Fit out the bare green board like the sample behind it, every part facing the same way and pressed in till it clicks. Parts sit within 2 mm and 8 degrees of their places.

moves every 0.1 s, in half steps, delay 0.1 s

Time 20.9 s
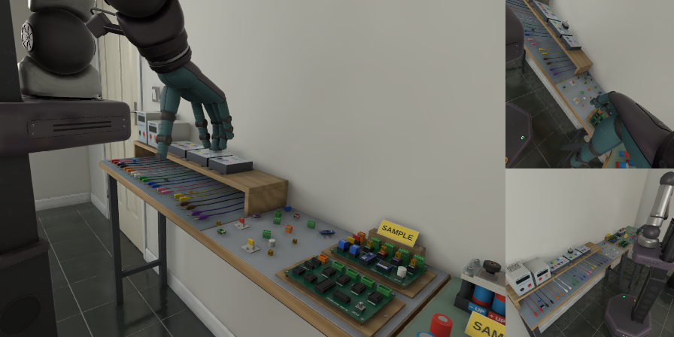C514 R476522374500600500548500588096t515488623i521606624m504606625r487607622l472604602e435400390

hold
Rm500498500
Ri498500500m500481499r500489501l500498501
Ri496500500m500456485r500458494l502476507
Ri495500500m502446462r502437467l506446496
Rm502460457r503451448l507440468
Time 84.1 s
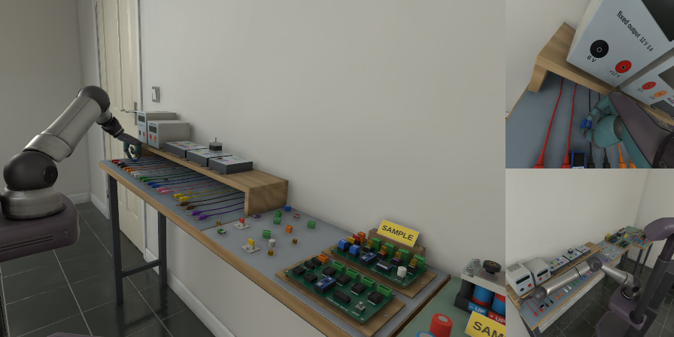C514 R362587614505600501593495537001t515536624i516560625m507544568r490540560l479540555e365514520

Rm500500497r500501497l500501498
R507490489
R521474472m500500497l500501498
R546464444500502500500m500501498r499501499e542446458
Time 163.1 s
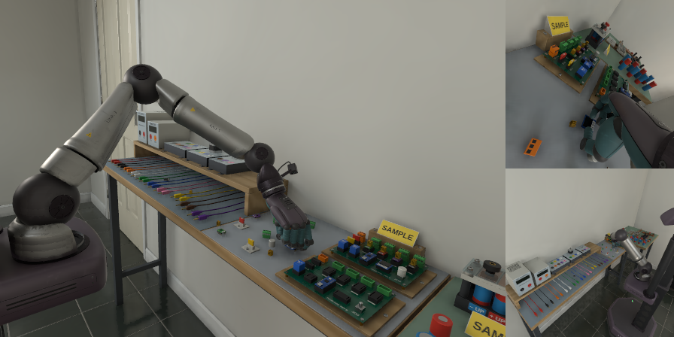C514 R530591422501600503568501427008t517530606i518564607m506543575r490540567l479539560e431498454

R498502498507500493500
R498502498507500493500
hold
hold
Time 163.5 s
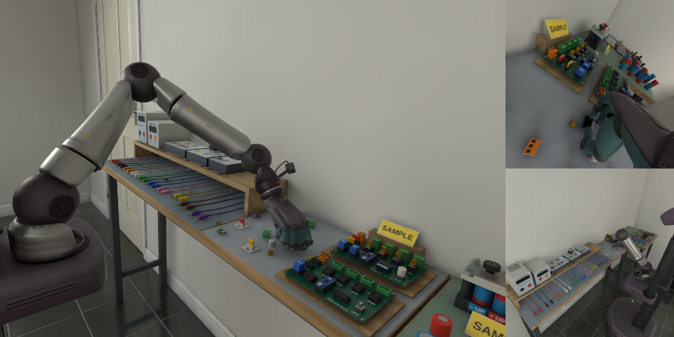C514 R530591422505600506568501427008t517530606i518564607m506543575r490540567l479539560e430497453

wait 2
Rt500505501i500496501
Rt500505500
Rt500501500i500498500
Rt500501498i500498498m500500499r500500499l500500499
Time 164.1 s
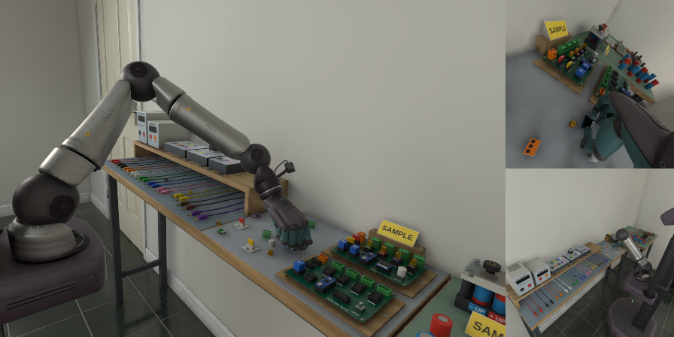C514 R530591422506600507568501427007t517531607i518563609m506543575r490540567l479539560e430497453

Rt501503498i501496498m500500497r500500497l501500497
hold
Rm500500497r500500497l501500497
Rt500504499m500500497r500500497l500500497
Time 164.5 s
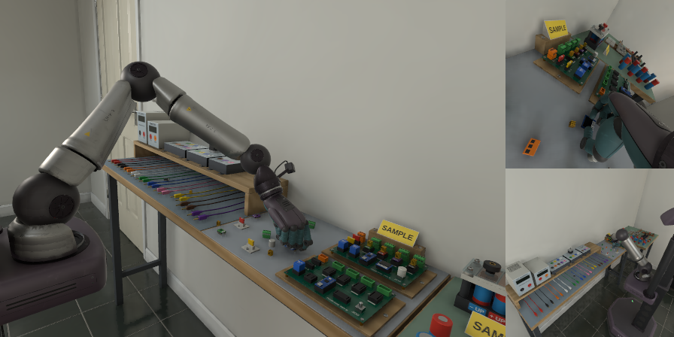C514 R530591422506600507568501427007t518531606i518563608m507543572r490540564l479539557e430497453

hold
Rm500500497r500500497l500500498
hold
Rm500500497r500501498l500501498
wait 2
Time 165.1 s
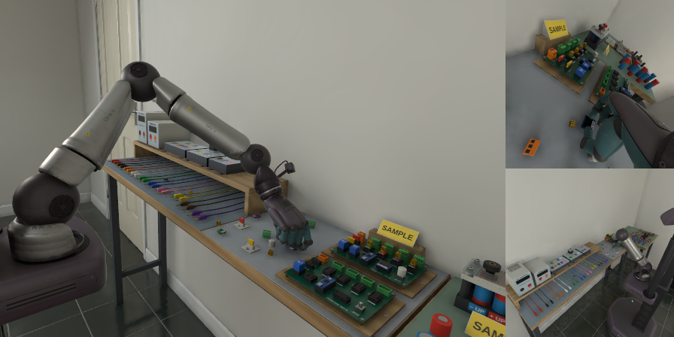C514 R530591422506600507568501427007t518531606i518563608m507543567r490540559l479540553e430497453

Rm500501498r499501499l500501499
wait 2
R500500500r500501499
hold
R500498500
hold
R500494498
R500492498
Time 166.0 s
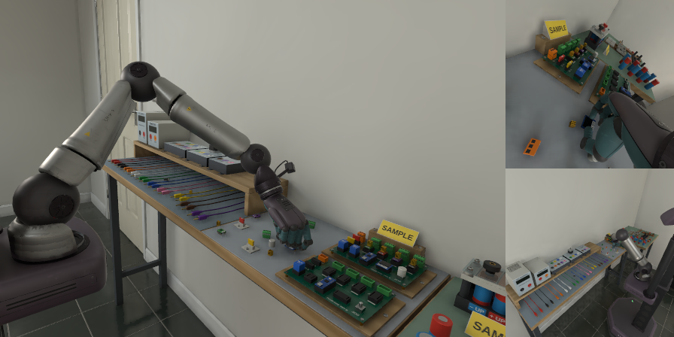C514 R530591422506600507568501427007t518531607i518563608m507544564r490542557l478541552e430497453

R500490498
R498490498
R498492498
R498494498
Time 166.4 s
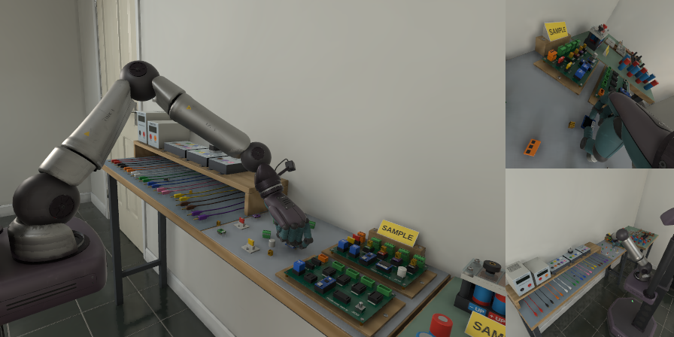C514 R530589422506600507568501427007t518531607i518563608m507544564r490542557l478541552e429496452

R500496498
hold
hold
hold
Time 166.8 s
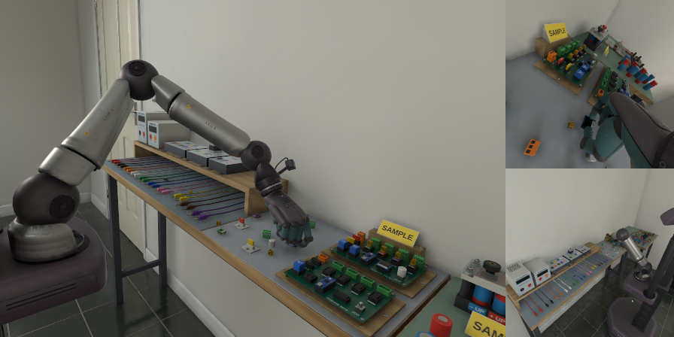C514 R530589422506600507568501427007t518531607i518563608m507544564r490542557l478541552e429496452

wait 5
R504482480
R512466457
R524456422
R532462395500502498500
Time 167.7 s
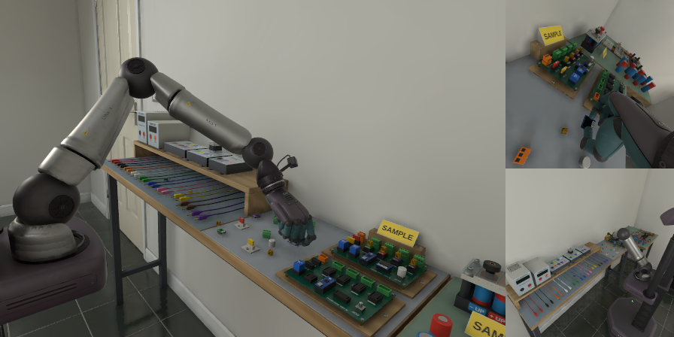C514 R531585418506600507568501427007t518531607i518563608m507544564r490542557l478541552e429495450

R538474375500504498500
R541486367
R539494369500504498500
R536496375
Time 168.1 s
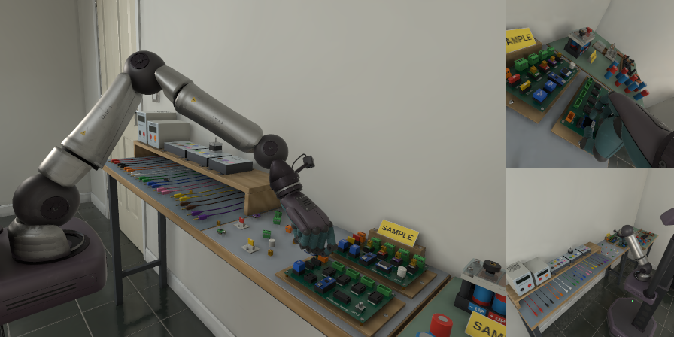C514 R538581397506600507567501426007t518531607i518563608m507544564r490542557l478541552e437492440

R533498389500504498500
R529498404
R522504424
R516510441
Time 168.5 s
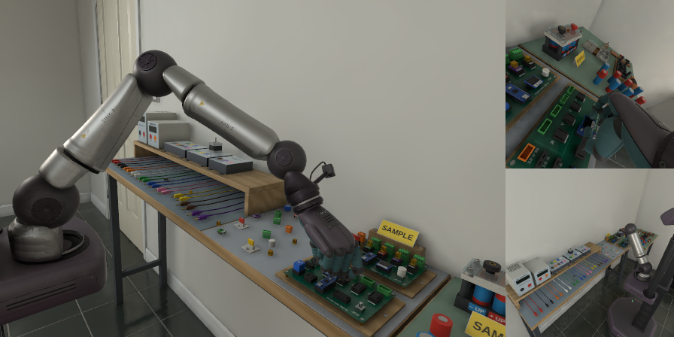C514 R544581378507600507565500424007t518531607i518563608m507544564r490542557l478541552e447492429

R510514463
R504514482
R501508492
R498504498
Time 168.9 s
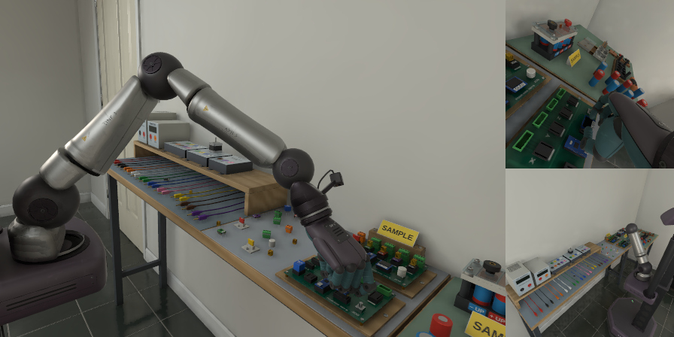C514 R546583372507600507565500424007t518531607i518563608m507544564r490542557l478541552e451494424

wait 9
R498498500
hold
hold
hold
R498498500
hold
hold
R498498502500500498500
R498500502
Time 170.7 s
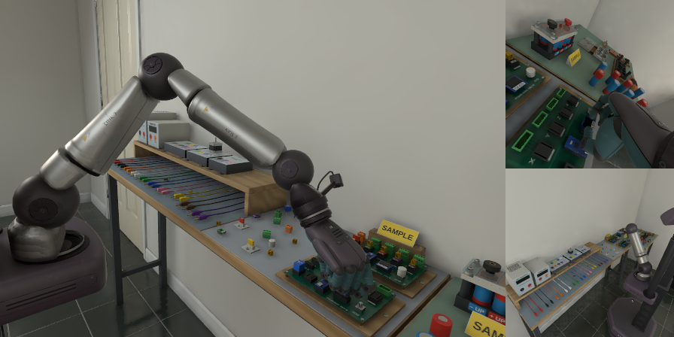C514 R546584372507600507565500424007t518531607i518563608m507544564r490542557l478541552e451494424

hold
R498502500
hold
R496504500
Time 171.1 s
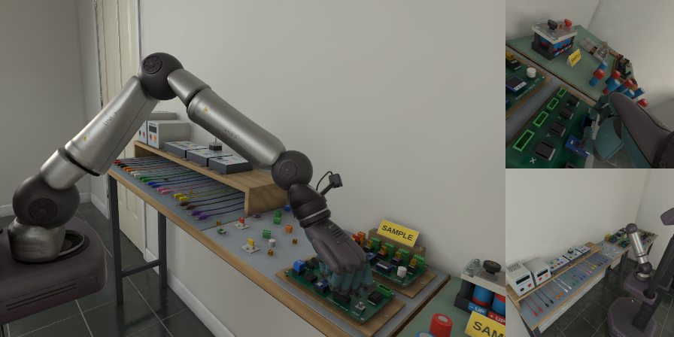C514 R546584372508599507565500424007t518531607i518563608m507544564r490542557l478541552e451494424

Rt501504498
R498504500
R498504500
hold
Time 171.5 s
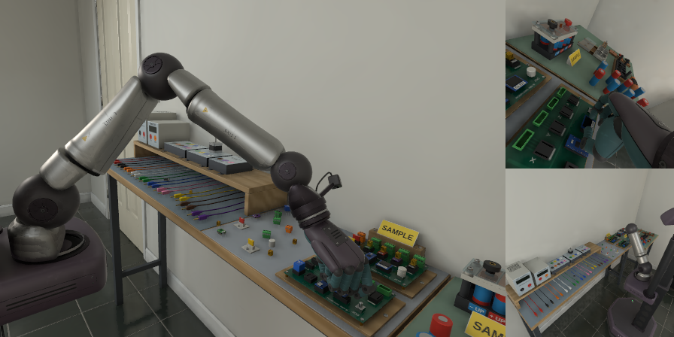C514 R546584372508599507565499424008t518531606i518563608m507544564r490542557l478541552e451494424

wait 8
R498504500
R498506500
hold
R498506500
R498508500
hold
R496508500
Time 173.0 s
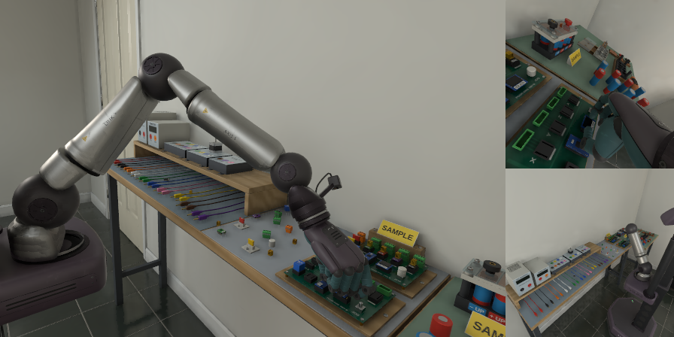C514 R546585372509599507565499424008t518531606i518563608m507544564r490542557l478541552e451494424

hold
R496510500
R498512500
hold
R498512500
hold
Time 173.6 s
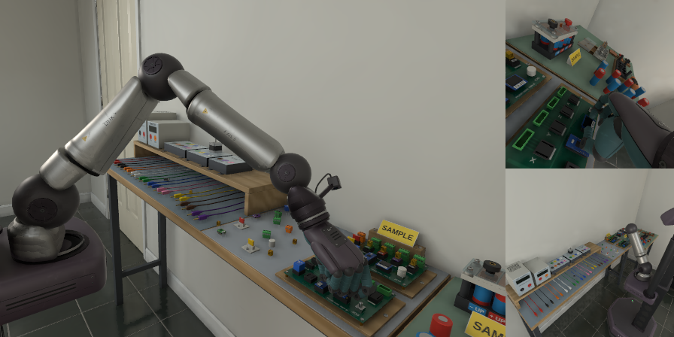C514 R546585372509599507565499424008t518531606i518563607m507544564r490542557l478541552e452494424

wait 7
Rt501506498i501494498
Rt501509497i501491496
Rm500500499r500501499l500501499
hold
R496514500t501510497r500501499
hold
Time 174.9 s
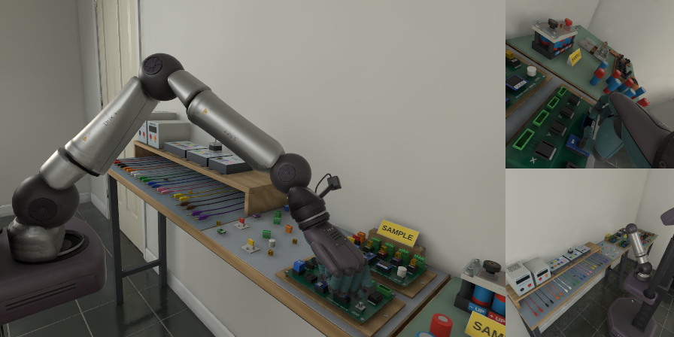C514 R546585372509599507565499424008t518531606i518563607m507544564r490543557l478542551e452494424

R496516500
R496518500
R496520500502500504500
R496522502
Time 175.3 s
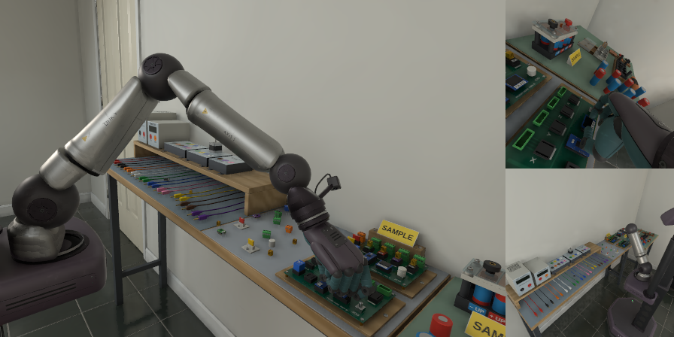C514 R546585372509599507565499424008t518531606i518563607m507544563r490543556l478542551e452494424

hold
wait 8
Rt501514494i502487495
R496520500t501515494i502486494m500501499
R496522502r500500499
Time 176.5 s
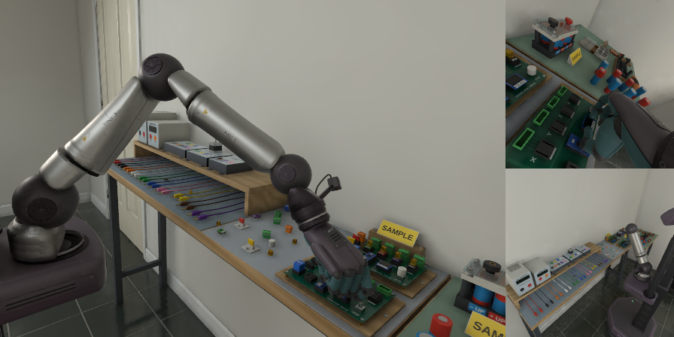C514 R546586372508599507565500424008t518531605i518563606m507544563r490543556l478542551e452494424

R496524502
R496528502
R496530502
R496530502
R496532502
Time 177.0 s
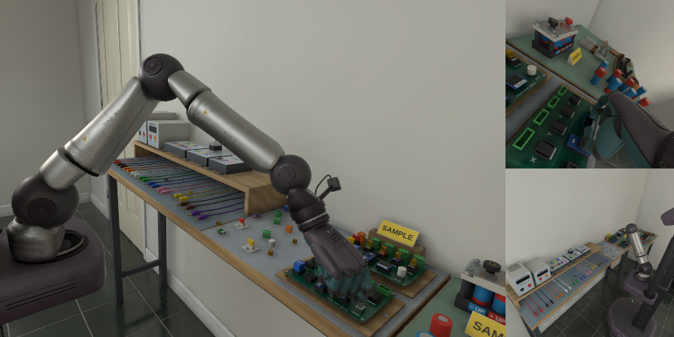C514 R546586372509599507565499424008t518531606i518563606m507545563r490543556l478542551e452494424

R496532502
R494534501
hold
hold
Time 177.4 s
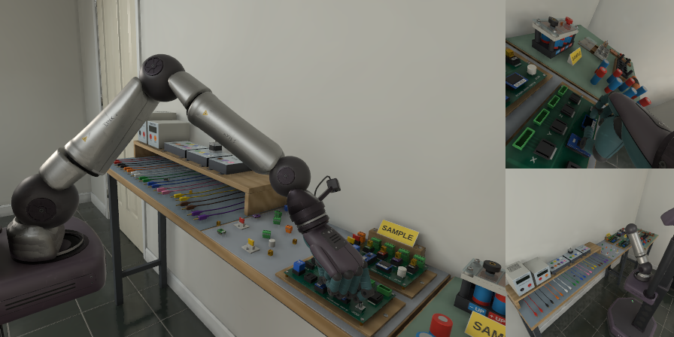C514 R546586372509599507565499424008t518531605i518563606m507545563r490543556l478542551e452495424

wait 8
R496526502t501512496i502488496
R498520500t501510497i502490497
R498512500t500508498i501491498
R498504498502500502500t500507498i501493498
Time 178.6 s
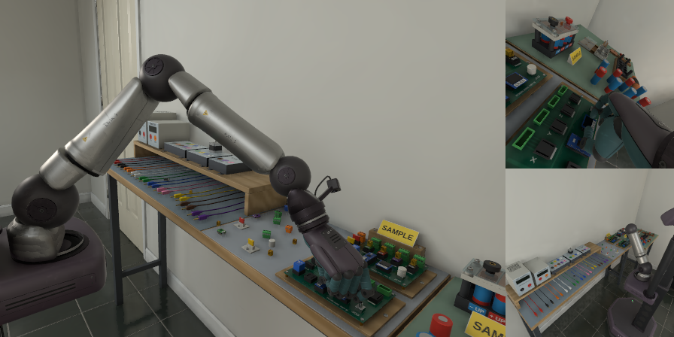C514 R546586372509599507565499424008t518531605i518563607m507545563r490543556l478542551e452495424

R500502498500500500500t500506499
R500498498t500505499i501495499
Rt500502499i500499499
Rt500499499i500501499
Rt500497500i500503500
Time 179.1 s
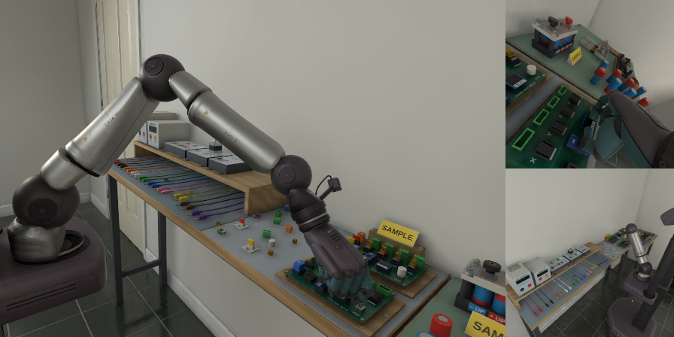C514 R546586372508599507565499424008t518531606i518563607m507545563r490543556l478542551e452495424

Ri500503500
Rt500498500m500499502r500499501l500499501
R498498500m500499505r500499502l500500503
R498494500m500499506r500497503l501498505
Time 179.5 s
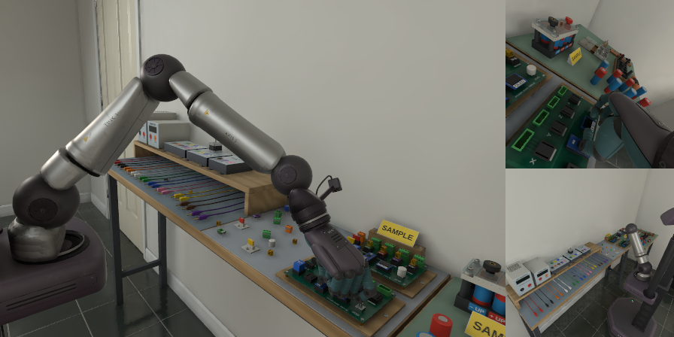C514 R546586372508599507565499424012t518528606i518566607m507545564r490542556l478541552e452494424

R498490500i500500501m500500506r500499505l500499503
R498486500t499500501m500500505r500499504l501498503
R498482500i499501501m500499505l501499503
R498486500r500500502l501499503
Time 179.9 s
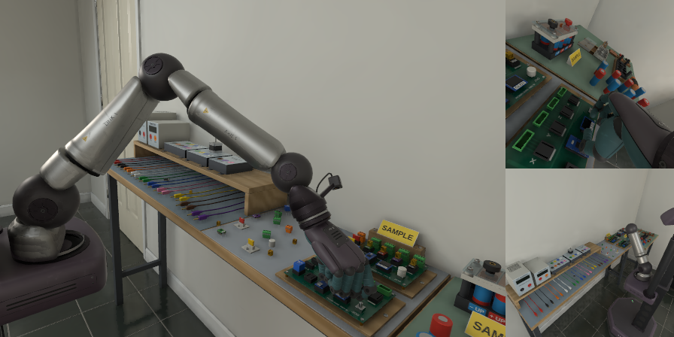C514 R546584372508599507565499424012t517528606i518566608m507544571r490541562l478539556e451494424

Rr500500502
Rr500500502l500500502
Rr500500502
Rr500500502
R498496500
R498486500
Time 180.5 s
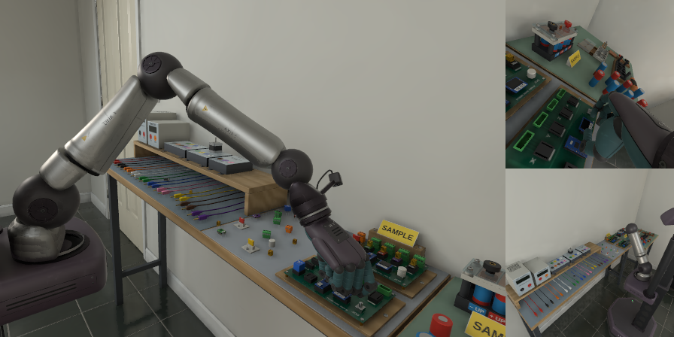C514 R546583372508599507565499424012t517528607i517567608m507543574r490540565l478539560e451493424

R498478500
R498476500
R498482500
R498488500
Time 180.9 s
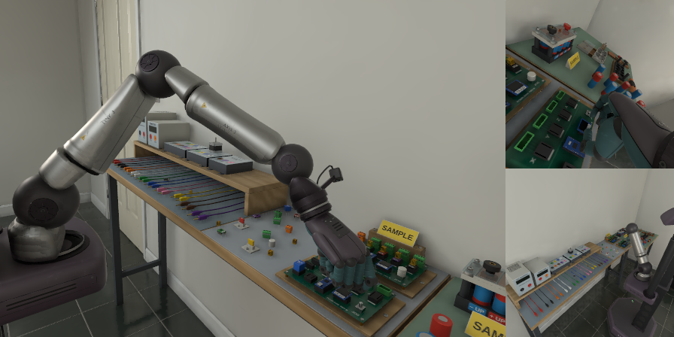C514 R546580372508599507565499424012t517528607i517567608m507543574r490540566l478539560e450493424

hold
hold
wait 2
Rt501497504i499504506
Rt501487513i498515514
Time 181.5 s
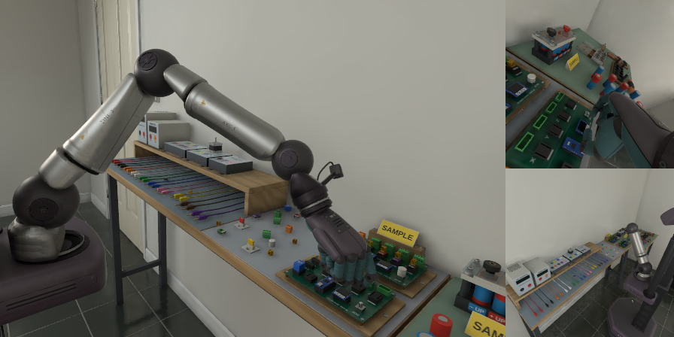C514 R546579372508599507565499424012t517528607i517567608m507543574r490540566l478539560e449492424

Rt502472517i498529515
Rt500466511i499532508
Rt498474503
Rt497488499
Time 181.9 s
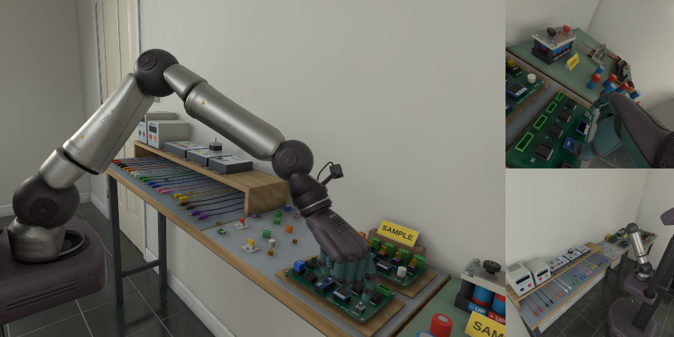C514 R546579372508599507565499424055t518501624i514598625m507543574r490540566l478539560e449492424

Rt498496499
hold
R498496502t499505501i500495501
R496486516500496500500t499511501i500488501
R494476540502490500500t499515501i500489500
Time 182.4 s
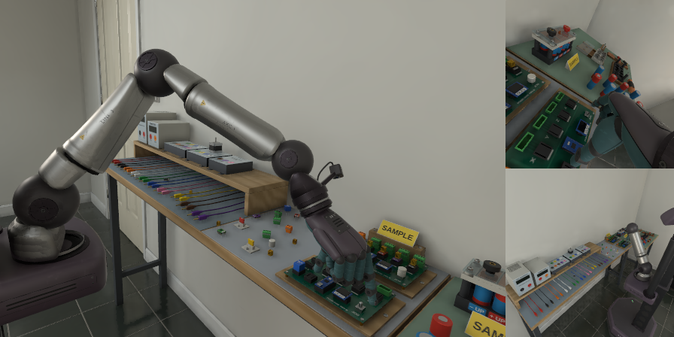C514 R546579372508599507565499424068t516489623i515602625m507543574r490540566l478539560e449492424

R490478579502478500500t500512500i500493499
R487488615502468498500t500511500i500491499
R484498639502460498500t500512500i500488500
R484502647502458498500t500512500i500488500
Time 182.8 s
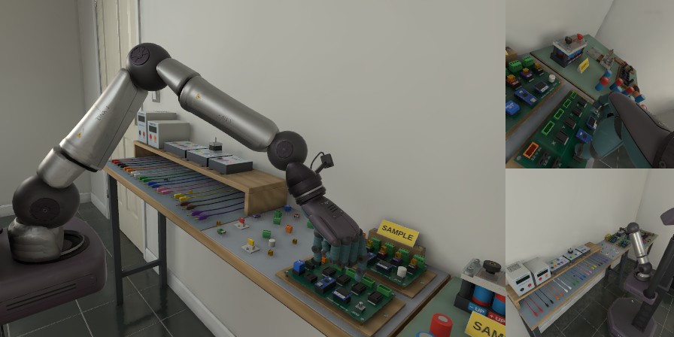C514 R545576384508599508573500432045t515506624i515588625m507543574r490540566l478539560e443489425

R482502647502458500500t500511500i500488500
R483502649502458500500t500509500i500488500
R484502647502458498500t500509500i500495500
R483502649502458498500t500502500i500495500
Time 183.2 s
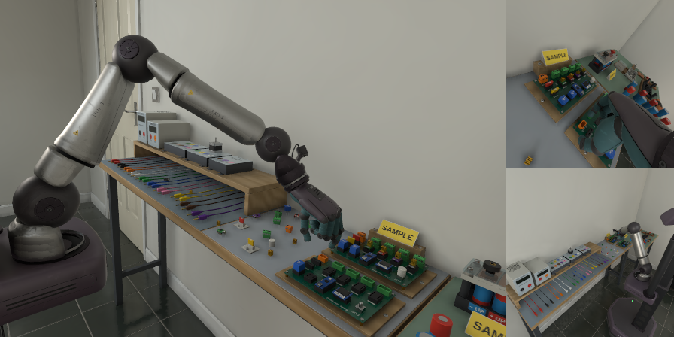C514 R542576410506599511588500453023t515520625i515572625m507543574r490540566l478539560e436485428

R482502647502458498500t500503500
R482502647504458498500t501503499i501496499
R484502647504458496500t501513497i502488497m500500498r500500498l500500498
R484502647504458496500t500504499i500496499m500501500r499500500l501500500
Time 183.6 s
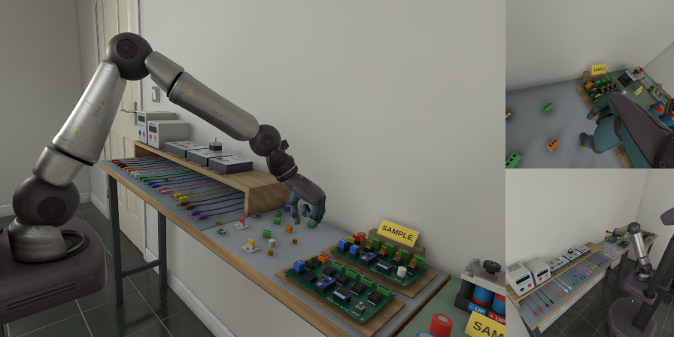C514 R539577437504599513597500477015t515525624i515567625m507543574r490540566l478539560e432484429

R484502645504458496500t501510498i501490498m500500498r500500498l501500498
R485502637504460496500t500495502i499507502m500500502r500500501l500500501
R486502623504466498500
R488502607504470498500r500500502l500500501
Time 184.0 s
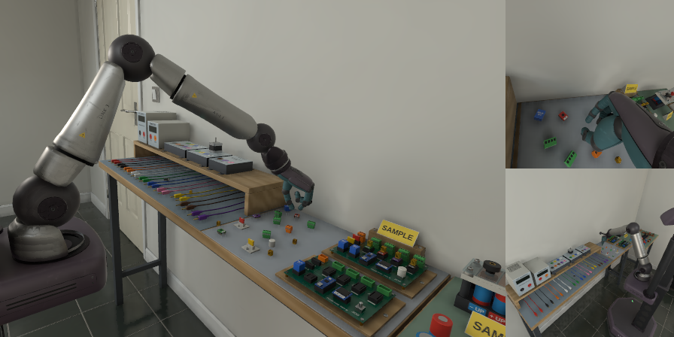C514 R537578462502599516600498502003t516533623i516559624m507543573r490540564l479539558e433485431

R490504585504476498500
R492510565504480498500
R494514540
R498516520502494498500
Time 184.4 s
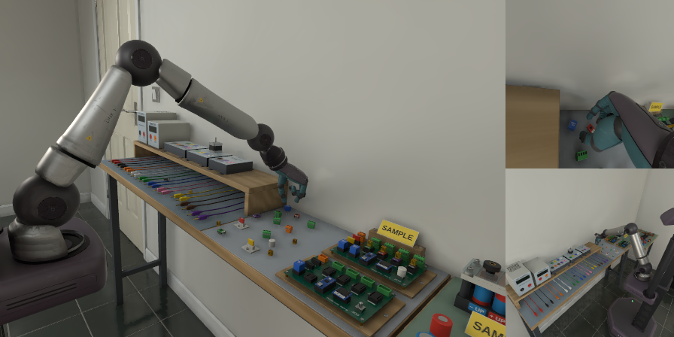C514 R535579479500598518598497518013t515527625i515567625m507543575r490540566l479539560e436487432

hold
hold
R498500498
hold
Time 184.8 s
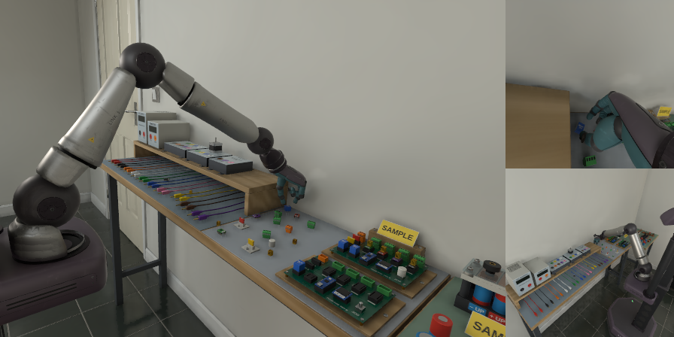C514 R535581482500598518598496521013t515527625i515567625m507543575r490540566l479539560e438488433

hold
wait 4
R498508504
R495518510498500500500
R495524510
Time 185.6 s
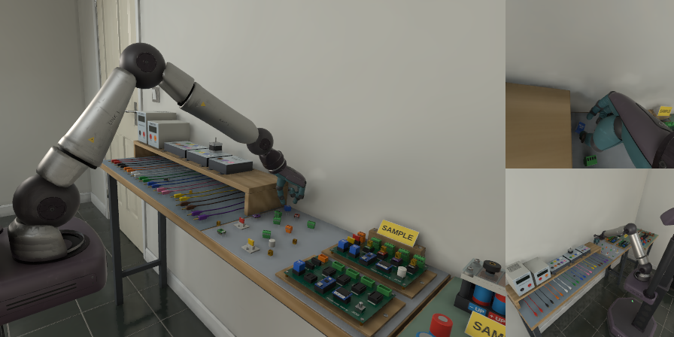C514 R535582483500598518598496521013t515527625i515567625m507543575r490540566l479539560e438488433

R495524506
R498518500
R498514500
hold
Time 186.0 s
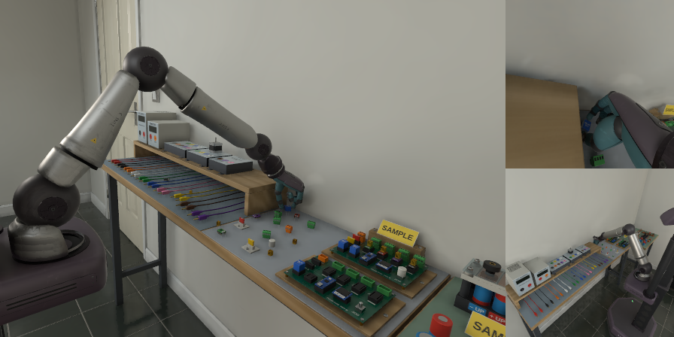C514 R534586484500598517598496521013t515527625i515567625m507543575r490540566l479539560e439490435

hold
hold
Rt500507500i500495500
hold
Rt499507500i500494500
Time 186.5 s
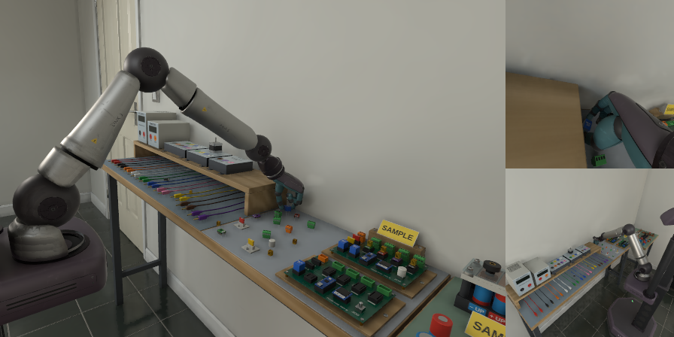C514 R534587484500598517598496521009t515530625i515565626m507543575r490540566l479539560e439490435

Rt500502500i500498500
Rt501512496i502488496m500500498r500500499l500500499
Rt502523491i504477491m500500497r500500497l501500497
Rt504531486i506470486m500500497
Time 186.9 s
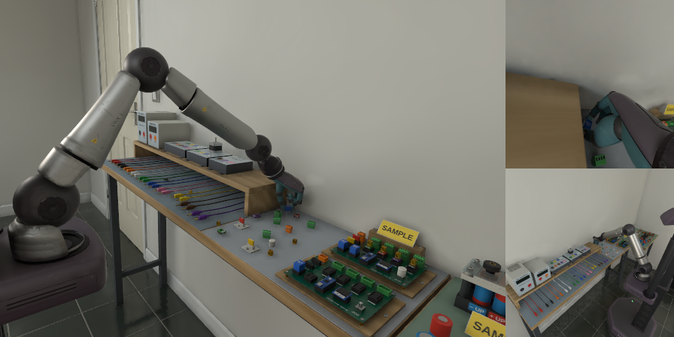C514 R534587484500598517598496521005t515533625i516562625m507543574r490540566l478539559e439490435

Rm500500497r500500497l501501497
Ri506470486m500500497r500500497
Rm500500497r500500497l500500498
Rm500500497r500500497l500500498
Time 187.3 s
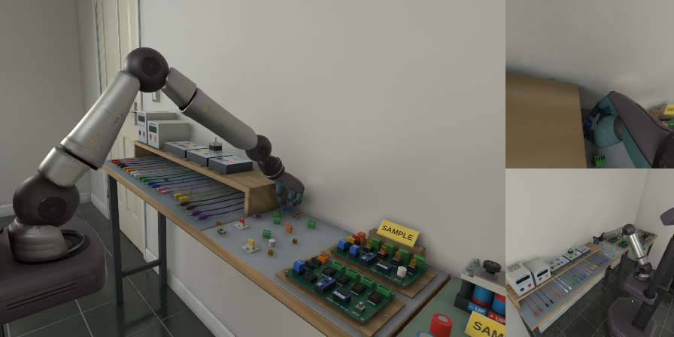C514 R534587484500598517598496521003t515534624i515562625m507544570r490540561l479540555e439490435

hold
Rm500500497r500501497l500501498
hold
R499486490m500500497l500501498
R500464476500498500500m500500497r500501498
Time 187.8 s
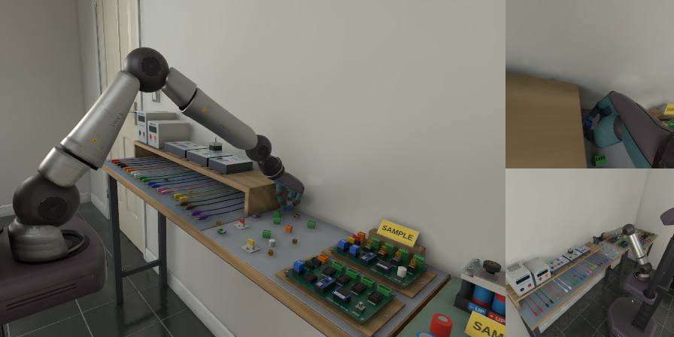C514 R534587484500598517598496521003t516534624i515562625m507544566r490541558l479541553e439490435

R499440446500492500500
R501426410500488500500m499501499r499501499l500501499
R500430377500482500500
R500452357500480502500
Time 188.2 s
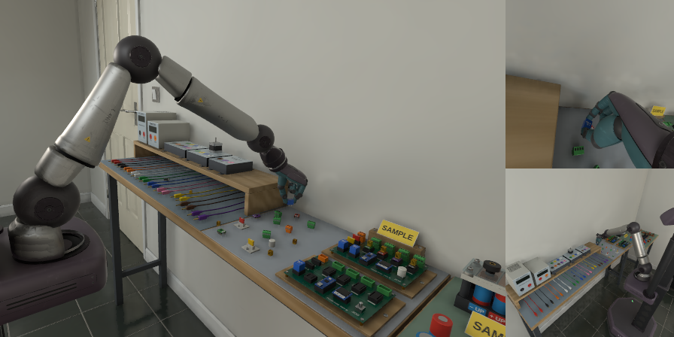C514 R534577473500598517597496525004t516534624i515562625m506544563r490542556l478542551e437486427

R501474349500478502500
R501488345500476500500
R499496343500476500500
R500498339500476500500e501500408
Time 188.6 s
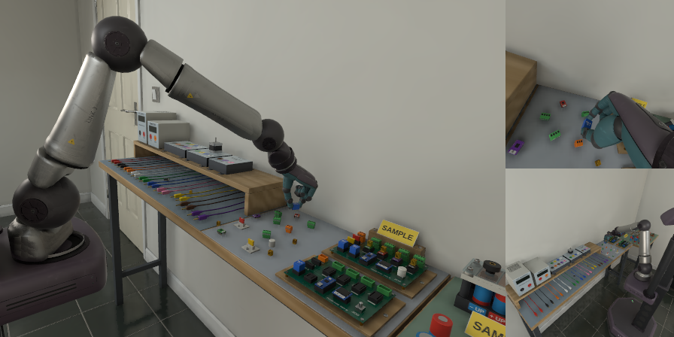C514 R534572447497599517592496538004t516534624i515562625m506545563r490542556l478542551e437481405

R502498339500478500500
R501498341502478500500
R501498343502478500500
R499500345502476500500
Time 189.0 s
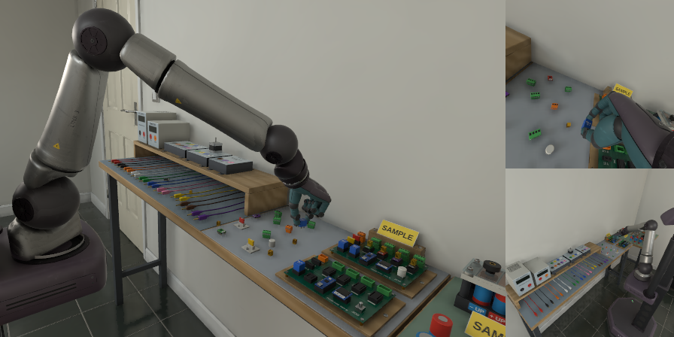C514 R535572420495598517586496550004t516534624i515562625m506545563r490542556l478542551e437481390

R498504355500478500500
R498510373500482500500
R498520397500486500500
R498530421500488500500
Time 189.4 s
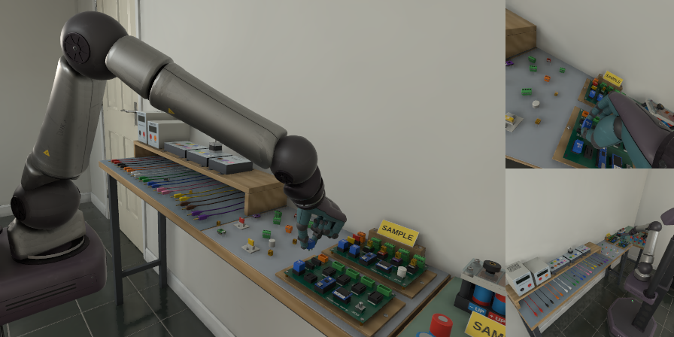C514 R535573395492598516579496561004t516534624i515562625m506545563r490542556l478542551e439485378

R499532448
R499528470500496502500
R499518486
hold
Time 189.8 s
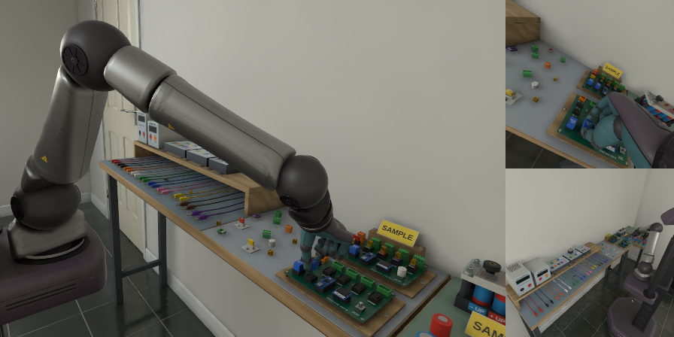C514 R535579386491598516577496564004t516534624i515562625m506545563r490542556l478542551e443489372

hold
hold
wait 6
R496500502498500496500
R494502501497500492500
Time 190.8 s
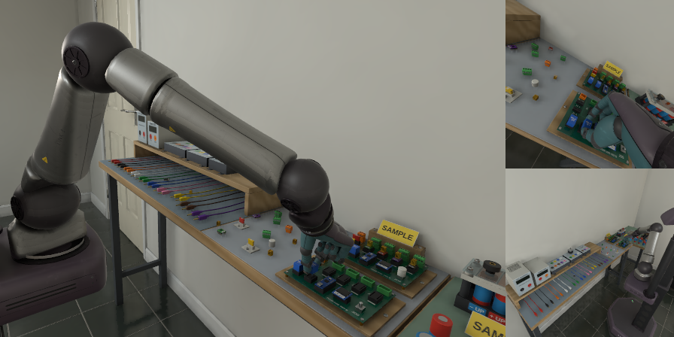C514 R535579386491598516577497564004t516534624i515562625m506545563r490542556l478542551e443490371

R494502499
R496502500
R498504500
R498504502
